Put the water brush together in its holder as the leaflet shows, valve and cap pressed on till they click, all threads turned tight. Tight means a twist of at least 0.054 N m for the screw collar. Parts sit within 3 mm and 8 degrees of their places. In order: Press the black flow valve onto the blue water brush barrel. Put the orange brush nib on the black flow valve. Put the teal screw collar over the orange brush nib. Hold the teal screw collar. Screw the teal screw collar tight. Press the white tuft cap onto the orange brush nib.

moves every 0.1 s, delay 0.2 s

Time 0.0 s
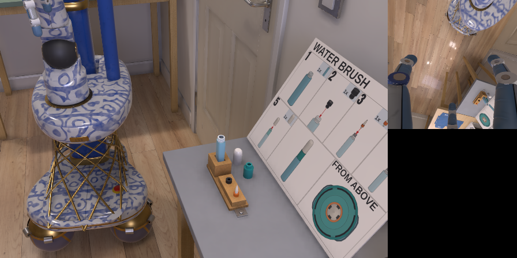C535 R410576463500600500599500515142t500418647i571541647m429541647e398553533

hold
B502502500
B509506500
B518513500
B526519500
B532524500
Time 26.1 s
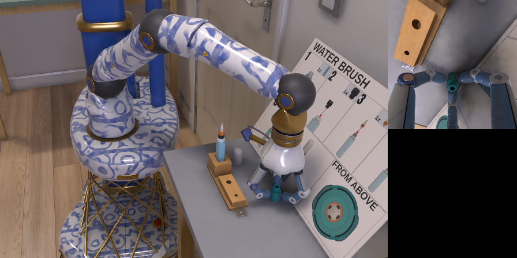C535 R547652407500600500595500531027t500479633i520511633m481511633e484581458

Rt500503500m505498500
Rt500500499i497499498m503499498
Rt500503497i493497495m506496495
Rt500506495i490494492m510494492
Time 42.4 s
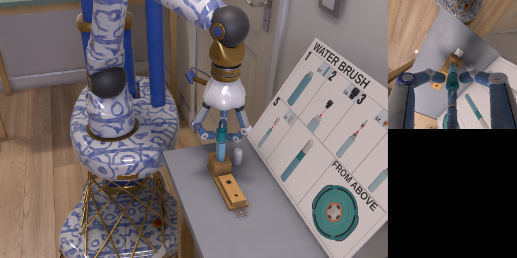C535 R518629429500600500589500545028t500477632i519511633m481511633e457556482

R500500500500451500500
R500500500500470500500
R500500500500490500500
hold
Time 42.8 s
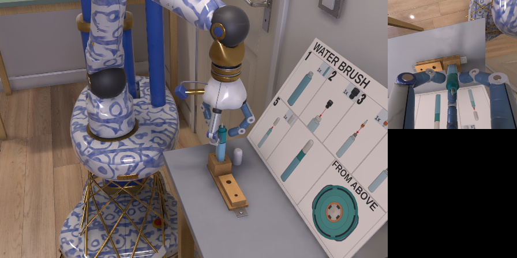C535 R518629429500600500532500595028t500477632i519511633m481511633e456557481

hold
R500500500500501500500t500506500i495497500m505498500
R500500500500504500500
R500500500500514500500m505497500
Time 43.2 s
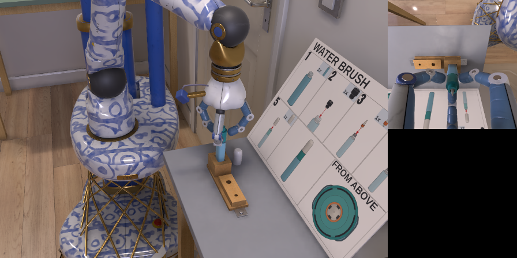C535 R518629429500600500524500597028t500478632i519511633m481511633e456557480

R500500500500526500500t500504500m505497500
R499501500500538500500t500501498i496498497m504497497
R499501500500548500500t500504496i491496494m507495494
R500501500500553500500t500506495i488494491m510493491
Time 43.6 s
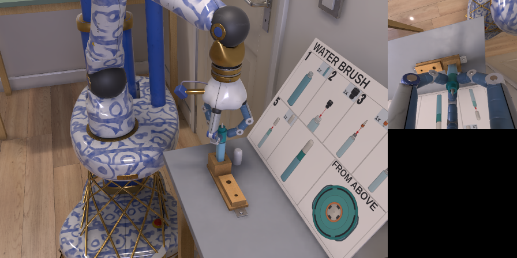C535 R518629429500600500550500587019t500483633i516509633m485509634e456557481

R500500500500554500500i489495493m509494493
R500499500500553500500
R500499500500553500500
R500500500500554500500
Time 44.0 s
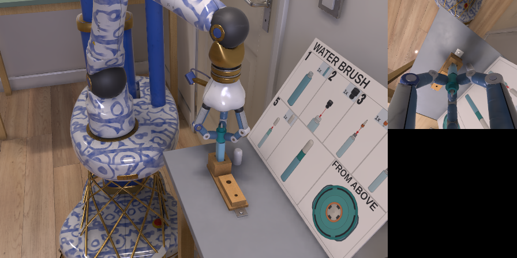C535 R518629429500600500597500526017t500483631i515508632m486508632e457556482

R500500500499554500500i490495494
R500500500499553500500
R500500500500553500500
R500500500500553500500
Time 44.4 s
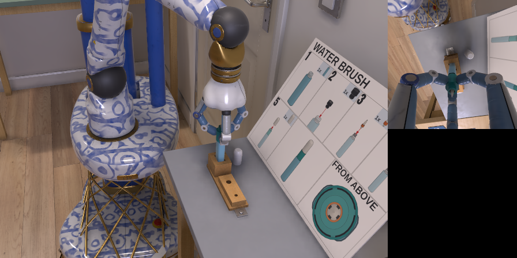C535 R518629429500600500586500448017t500483631i515508632m486508632e458556483

R499500500500553500500
R499500500500554500500
R500500500500554500500
R500500500499553500500
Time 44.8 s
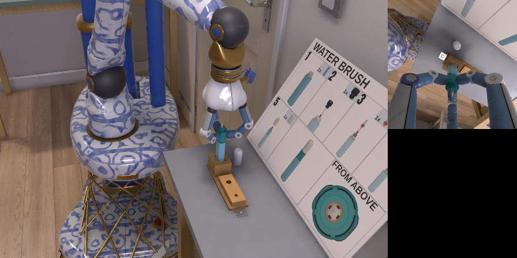C535 R518629429500600500522500402017t500483631i515508632m486508632e459556484

R500500500499553500500
R500499500500554500500
R500499500500553500500
R500500500500553500500
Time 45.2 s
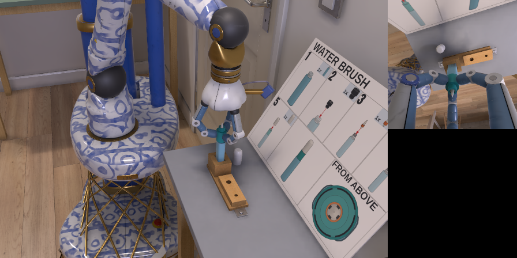C535 R518630429500600500445500417017t500483631i515508632m486508632e460556485

R500500500499554500500
R500500500499554500500
R499500500500553500500
R500500500500553500500
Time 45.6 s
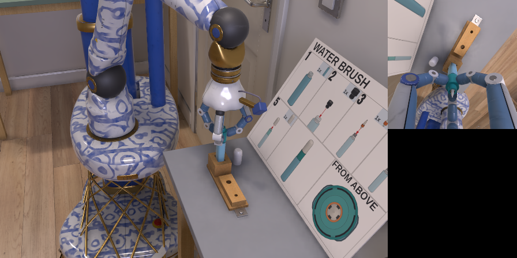C535 R518629429500600500402500482017t500483631i515508632m486508632e461556486

R500500500500550500500
R500500500500531500500
hold
R500499500
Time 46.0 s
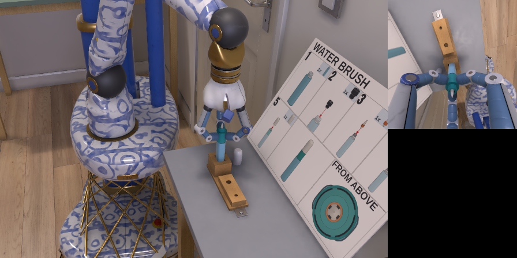C535 R518630429501600500415500553017t500483631i515508632m486508632e462556487

R500499500500500501500
hold
R500500500500500500500
Ri491496495m508495494
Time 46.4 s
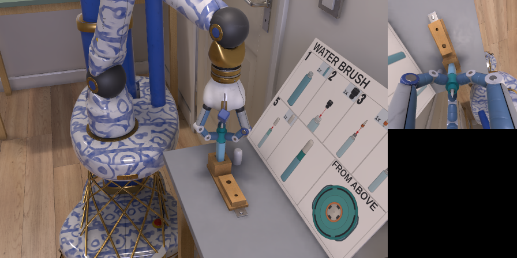C535 R518629429500600500418500557017t500483631i515508632m486508632e462556487

Rt500502499i496498498m504498498
Rt500499500i500500501m500500501
R500499500500498500500i501500500m499500500
R500499500500496500500t500498500i501501500m499501500
R500500500500485500500t500498500i502501499m498501499
